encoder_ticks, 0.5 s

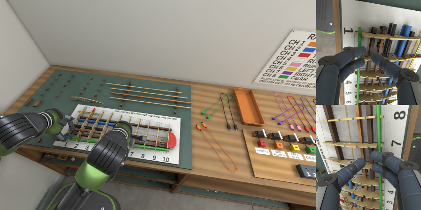R joints 24 -15 138 32 -74 149, 434 -289 91, 29 7 -96, -93 -21 -29, 9, tips 0 -13 146, 12 12 146, -12 12 146. L joints -56 2 125 -46 -99 -131, 378 -42 91, 16 4 -99, 96 22 17, 9, tips 0 13 146, 12 -12 147, -12 -12 147. Torso joints 619. Base. Camera 225 -468 650, 59 17 -79, 33 -94 4
2319,1873,3621,2408,1200,3740,9,0,-13,146,12,12,146,-12,12,146,1411,2066,3467,1524,918,562,9,0,13,146,12,-12,147,-12,-12,147,619,0,0,2048

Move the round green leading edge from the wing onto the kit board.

2326,1826,3628,2425,1240,3710,8,0,-13,146,12,13,146,-12,13,146,1387,2040,3472,1508,918,591,9,0,13,146,12,-13,147,-12,-13,147,619,0,0,2048
